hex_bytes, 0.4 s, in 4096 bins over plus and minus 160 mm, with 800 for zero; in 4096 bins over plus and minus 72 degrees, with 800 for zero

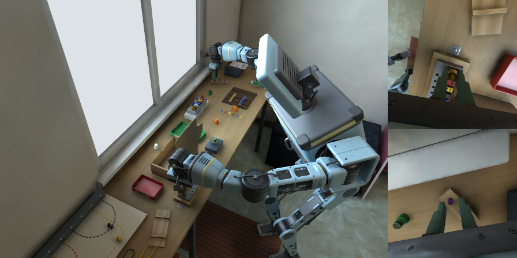R 134 1109 1760, -1 100 1, 48 0 88, 25. L -61 1097 807, 1 100 0, -92 1 39, 18. Base. Camera 1941, -1 67 74, 100 1 0

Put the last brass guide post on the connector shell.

800800800800800800C4D7F9808823800803947FFF800800800
